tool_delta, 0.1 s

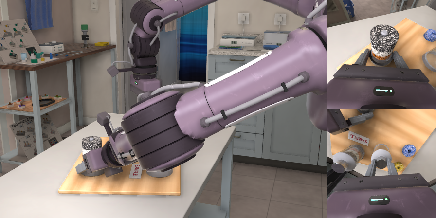R -50 344 1079, 0 100 0, -40 0 92, 31. L -183 436 979, -52 52 67, 79 0 61, 69. Base. Camera 463, 0 28 96, 100 0 0

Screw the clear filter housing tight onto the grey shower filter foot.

R503499470500500493493 L499500500500499500492 B500500500
